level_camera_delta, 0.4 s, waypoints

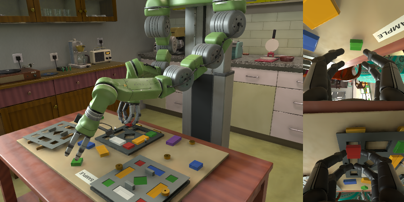R -128 425 1029, -17 97 -19, 75 0 -67, 30, tips 18 -22 147, 18 24 147, -18 8 142, -18 -8 142. L -290 417 757, -52 85 -2, 5 1 -100, 45, tips 18 31 147, 18 -31 146, -18 -31 147, -18 31 147. Base. Camera 480, -1 30 95, 100 3 0

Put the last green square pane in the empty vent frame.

R500502501500500500485t500512496i500482495m500500500r500500500 L492507493499503503501t500500500i500500500m500499500r500500500 B500500500
